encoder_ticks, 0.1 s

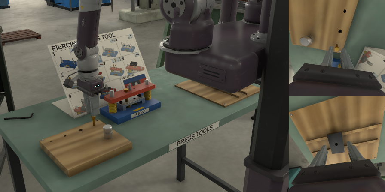R joints 37 47 46 81 4 7 56, 332 -393 43, 0 1 -100, 99 -12 0, 64. L joints 8 47 43 75 1 15 -102, 434 240 61, -1 -1 -100, 100 -4 -1, 27. Torso joints 889. Base. Camera -466 813 594, 67 -61 -42, -68 -73 -2
2473,2585,2567,2965,2090,2125,2685,64,2141,2587,2535,2904,2064,2219,887,27,889,0,0,2048

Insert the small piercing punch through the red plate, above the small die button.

2473,2585,2567,2965,2091,2125,2685,64,2140,2619,2534,2882,2065,2208,887,27,889,0,0,2048
